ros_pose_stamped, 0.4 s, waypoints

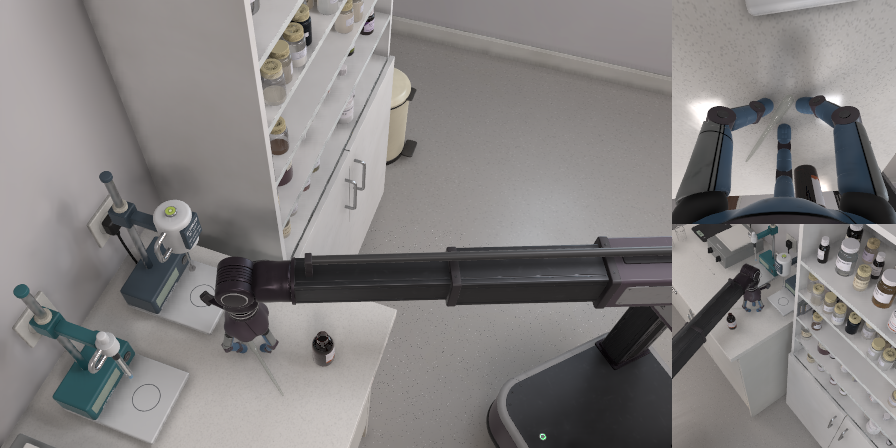R 904 -366 925, 0 0 -100, -99 -15 0, 31, tips 0 -23 147, 21 12 147, -21 12 147. Camera 966 213 2139, -23 -52 -82, -91 42 -1
pose: {position: {x: 0.9038, y: -0.3664, z: 0.9250}, orientation: {x: 0.757, y: -0.653, z: -0.002, w: 0.001}}
gripper: {position: 0.0310}
thumb: {thumb_x: 0.0000, thumb_y: -0.0226, thumb_z: 0.1469}
index: {index_x: 0.0210, index_y: 0.0118, index_z: 0.1466}
middle: {middle_x: -0.0206, middle_y: 0.0122, middle_z: 0.1469}

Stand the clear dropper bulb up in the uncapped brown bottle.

pose: {position: {x: 0.9041, y: -0.3667, z: 0.9247}, orientation: {x: 0.757, y: -0.653, z: -0.002, w: 0.001}}
gripper: {position: 0.0029}
thumb: {thumb_x: 0.0000, thumb_y: -0.0129, thumb_z: 0.1447}
index: {index_x: 0.0115, index_y: 0.0071, index_z: 0.1445}
middle: {middle_x: -0.0115, middle_y: 0.0064, middle_z: 0.1440}
